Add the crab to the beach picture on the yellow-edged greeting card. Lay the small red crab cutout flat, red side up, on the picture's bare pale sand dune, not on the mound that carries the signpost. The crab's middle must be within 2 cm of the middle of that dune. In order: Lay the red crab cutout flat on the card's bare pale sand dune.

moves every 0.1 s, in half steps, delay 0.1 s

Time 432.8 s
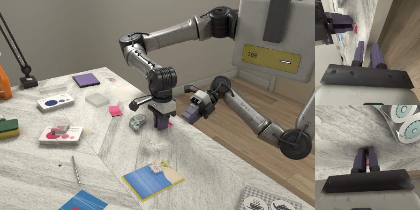C528 R506636464500600500444500583011e477587540 L529636477430550450541587529020e622644455

R511508509 L498500503
R517508511 L498500509
R522508514 L500502510
R523508516501500498500 L500502510
R520508513 L499500507
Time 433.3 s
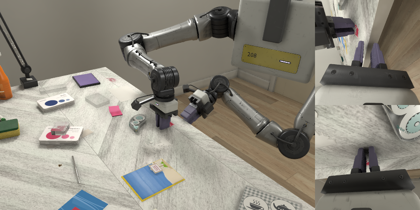C528 R509636466500600500444500583011e477588541 L528636478430550450541587529020e621644456

R517508514 L498500506
R516508512 L498500503
R517508514
R520508513
R519508512 L503500502
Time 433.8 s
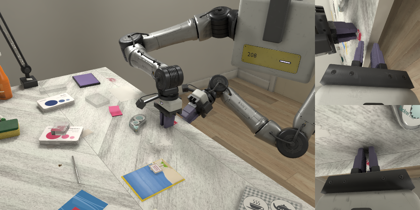C528 R512636468500600500444500583011e477588542 L528636479430550450541587529020e621644457

R519508512
R520508513
R522508514
R522508514
R520508516
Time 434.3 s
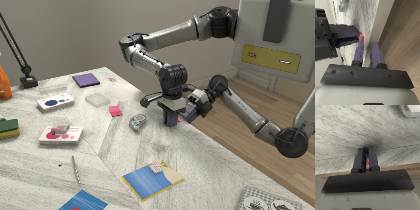C528 R515636470500600500444500583011e477589543 L527635479430550450541587529020e621644457

R520506516
R523506516
R522506514
R517506511
hold
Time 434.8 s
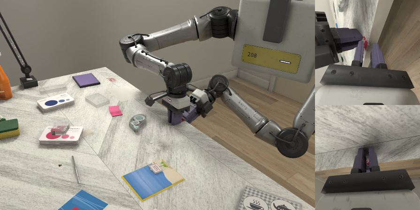C528 R519636473500600500444500583011e477589543 L528635479430550450541587529020e621644457

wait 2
R506506505
hold
R506506505
hold
R502500501
R495494496
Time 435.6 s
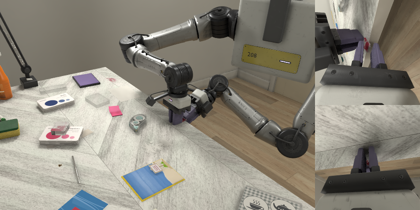C528 R519636473500600500444500583011e477589543 L528635479430550450541587529020e621644457

R485480493
R472466493
R452452500496498505500
R437444512494496508500
R427444524493494509500
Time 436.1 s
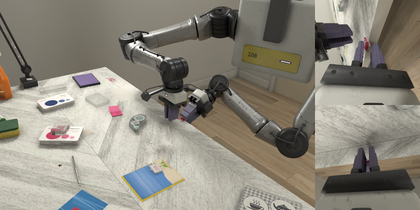C528 R512628472498600498443500582011e475583547 L528635479430550450541587529020e621644457

R424448532491494511500 L499502502
R423454536492494514500 L492500497
R425458538492492514500 L491500493
R425460540490492513500 L492496494
R428462540490494513500 L497492498
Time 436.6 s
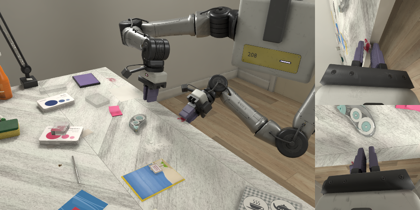C528 R491615481488599490438500578011e475574566 L527636478430550450541587529020e620644457

R442472536494496511500 L500488500
R457480525497496508500 L500488500e492496494
R477490513e504488524 L501492498
R492496504499500502500e501490511
hold
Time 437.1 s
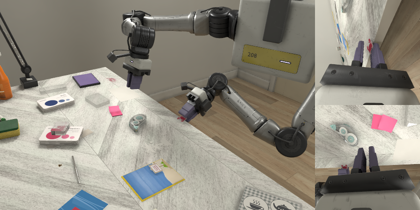C528 R480609488482597485435500576011e476570576 L526633478430550450541587529020e619643456

L500500500500500500480
hold
hold
hold
hold
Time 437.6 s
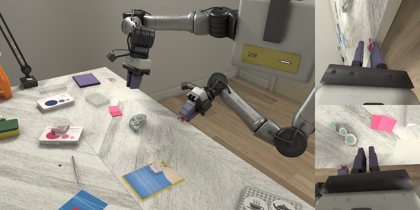C528 R480609488482597485435500576011e476570575 L526633478430550450541587529015e619643456

hold
hold
L500492500501500498500
L500482500502500497500
L498464493505500494500
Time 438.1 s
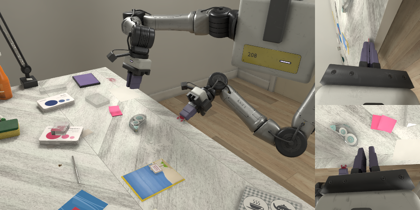C528 R480609488482597485436500576011e476570575 L526632478430551450542586529000e618642456

L495452483506500492500e471482495
L493456479506500492500
L493470479505500494500
L497486488
hold
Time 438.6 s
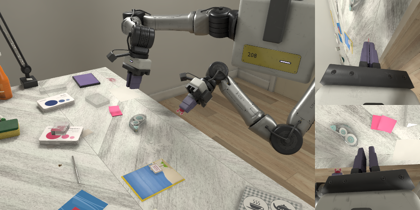C528 R480609488482597485435500576011e476570575 L525623474433557453546582533000e613639455

hold
L500500500
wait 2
L495494473500500497500
L490486444501500496500
L485482415504500495500e501482453
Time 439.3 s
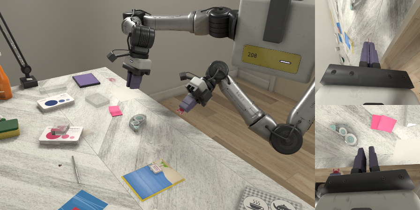C528 R480609488482597485435500576011e476570575 L525622472434558453547581534000e612639454

L485482399505500494500e503478444
L484486391505500494500e506476444
L483490392506500492500e506478447
L481496391506500492500e507476449
L482498390505500494500e507476452
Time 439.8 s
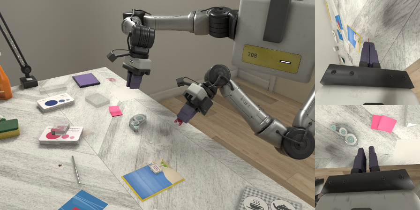C528 R480609488482597485436500576011e476570575 L521618443438565456553576538000e614632438

L482504390503500492500e507474455
L484510391503500492500e508474458
L483518395505500494500e508476461
L485528399504500495500
L487536419
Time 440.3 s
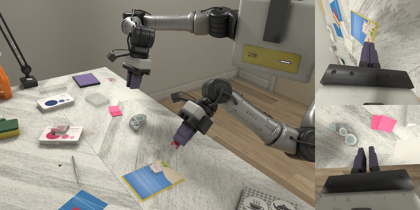C528 R480609488482597485436500576011e476570575 L516621414442570459557571541000e616625427

L491538440
L493538467
L498534483
L499524494
L500514497
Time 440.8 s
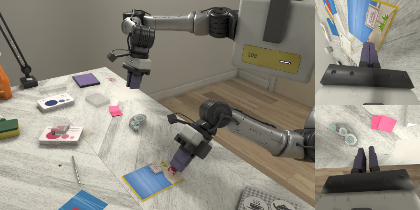C528 R480609488482597485436500576011e476570575 L515630402442571459558571541000e618626427

hold
L500502500
hold
hold
L500500500500500500514
hold
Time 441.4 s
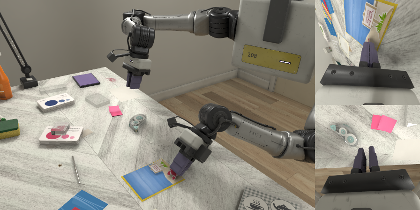C528 R480609488482597485436500576011e476570575 L515631401442571459558571541000e618626427

hold
hold
hold
hold
L503500502
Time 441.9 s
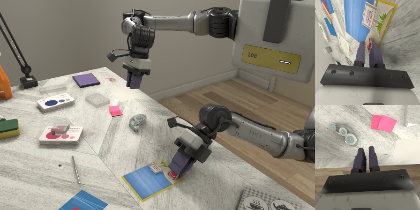C528 R480609488482597485436500576011e476570575 L515631401442571459558571541014e618626427

L508498506
L517496511499500502500
L525492517498500503500e524510496
L539478525496500505526e531512493
L550450534495500506500e533514493
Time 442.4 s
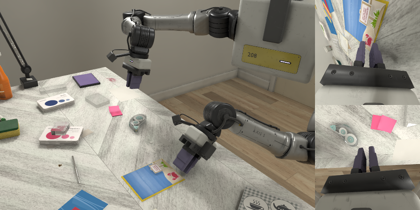C528 R480609488482597485435500576011e476570575 L520628405441569458556573540014e623629426

L554428538495500506500e527508491
L548414535495500509500e514498488
L537416527495500509500e503490487
L526428518495500506500
L517450511
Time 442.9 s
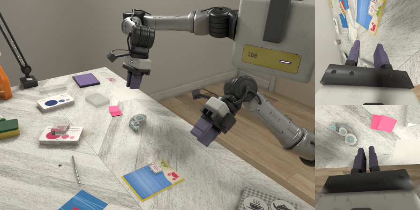C528 R480609488482597485436500576011e476570575 L532608414436562455551578536040e626628424

L508476506499500502500
hold
hold
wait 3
L498500499
hold
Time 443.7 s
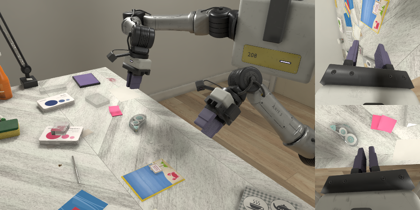C528 R480609488482597485436500576011e476570575 L533605414436561454550579535040e625628423

hold
hold
hold
hold
hold
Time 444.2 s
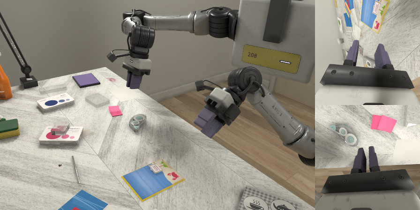C528 R480609488482597485435500576011e476570575 L532605414436561454550579535040e625628423

hold
hold
hold
hold
hold
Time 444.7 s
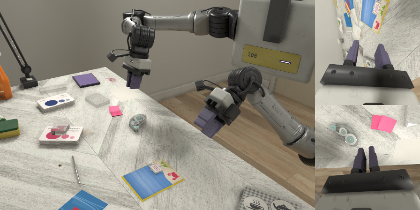C528 R480609488482597485435500576011e476570575 L532605414436561454550579535040e625628423

done
